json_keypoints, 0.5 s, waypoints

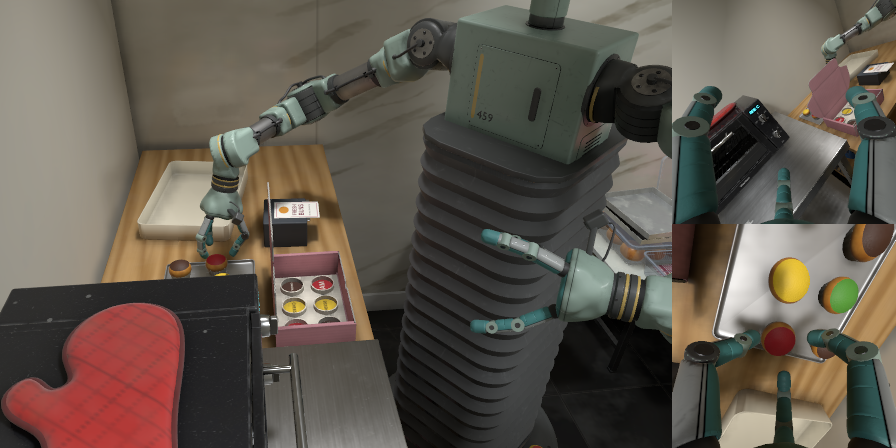R 460 -475 72, 26 0 -97, 69 -70 18, 61, tips 0 -39 147, 33 19 146, -33 19 146. L 453 199 388, 34 -94 -7, -94 -33 -4, 142, tips 0 82 147, 71 -41 147, -71 -41 147. Base. Camera 1061 483 870, -60 -58 -55, -70 71 3
{"right": {"points": [428.8, -475.8, 188.3, 431.6, -447.0, 65.0, 487.5, -503.7, 79.6], "thumb": [0.0, -38.8, 146.8], "index": [33.2, 19.0, 146.1], "middle": [-33.2, 19.2, 146.2]}, "left": {"points": [412.8, 312.2, 396.9, 376.7, 172.5, 385.1, 529.4, 226.5, 391.7], "thumb": [0.0, 82.0, 146.6], "index": [71.1, -41.1, 146.5], "middle": [-71.1, -41.1, 146.5]}, "base": [0.0, 0.0, 0.000]}

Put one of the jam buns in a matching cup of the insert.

{"right": {"points": [429.3, -474.8, 152.8, 431.8, -445.8, 29.4, 488.2, -502.9, 44.1], "thumb": [0.0, -38.6, 146.1], "index": [33.5, 19.1, 146.2], "middle": [-33.4, 19.4, 146.2]}, "left": {"points": [412.9, 312.0, 396.8, 376.8, 172.3, 385.1, 529.5, 226.3, 391.8]}, "base": [-0.1, 0.1, 0.000]}
